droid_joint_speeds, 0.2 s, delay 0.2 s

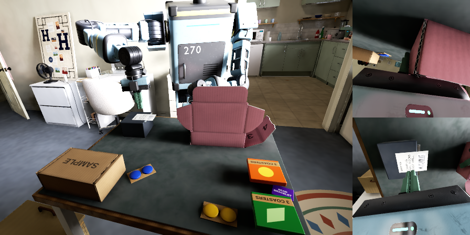R joints 116 70 -119 121 -97 69 -121, 384 -342 144, 5 4 -100, 14 99 4, 0. L joints 40 -7 -58 83 -12 -67 48, 483 -131 43, 69 -26 -68, 29 95 -6, 12. Torso joints 490. Base. Camera 1116 -242 419, -90 7 -43, 10 99 -6

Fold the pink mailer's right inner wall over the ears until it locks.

[0.00, 0.00, 0.00, 0.00, 0.00, 0.00, -0.01, 0.95, 0.00, 0.00, 0.00, -0.02, -0.01, 0.02, 0.01, 0.91, -0.001, 0.000, 0.000, 0.00]
